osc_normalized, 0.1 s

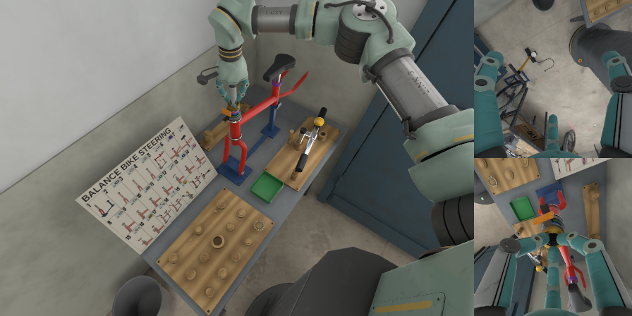R 589 -403 387, 1 0 -100, 62 -79 1, 14, tips 0 -15 147, 12 8 147, -13 8 147. L 408 350 594, 0 0 -100, 0 -100 0, 142, tips 0 82 147, 71 -41 147, -71 -41 147. Base. Camera 246 47 897, 34 -45 -82, -82 -57 -3

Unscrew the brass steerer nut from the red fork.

[-0.001, 0.002, 0.000, 0.004, 0.005, 0.097, 0.66, 0.000, 0.000, 0.000, 0.000, 0.000, 0.000, 0.000, 0.000, 0.000, 0.000, 0.000, 0.000, 0.000, 0.000, 0.000, -1.00, 0.000, 0.000, 0.000, 0.000, 0.000, 0.000, 0.000, 0.000, 0.000, 0.000, 0.000, 0.000]
